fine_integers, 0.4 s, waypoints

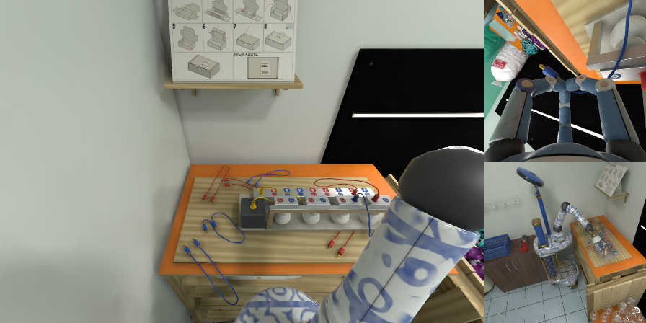R 428 -453 1066, 33 -51 -80, 88 48 5, 0, tips 0 -5 134, 6 4 135, -7 4 135. Base. Head 0 40. Camera 24 151 1606, 76 0 -64, 0 -100 0
42832,-45298,106632,13090,21679,-3740,0,0,-515,13427,648,370,13549,-722,361,13529,0,0,0,17,7005

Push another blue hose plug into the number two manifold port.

52361,-48070,110904,17744,16177,-332,0,0,411,12750,-701,-369,12480,606,-378,12457,1,-1,-2,20,7070
